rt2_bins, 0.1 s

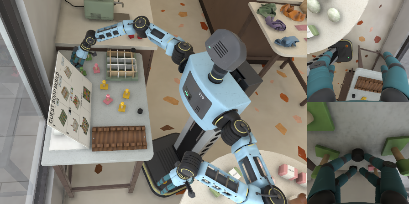R 543 -623 887, 50 -7 -87, 14 99 0, 24, tips 19 -20 131, 19 20 131, -19 11 128, -19 -11 128. L 345 296 1050, 0 0 -100, 100 -5 0, 112, tips 19 66 131, 19 -66 131, -19 -66 131, -19 66 131. Base. Camera 691 454 2031, -35 -46 -81, -90 41 16

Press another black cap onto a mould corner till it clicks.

0 128 128 128 128 128 128 234 128 129 128 128 128 128 128 128 128 128 128 128 128 128 128 128 128 128 0 128 128 128 128 128 128 128 128 128 128 128 128 128 128 128
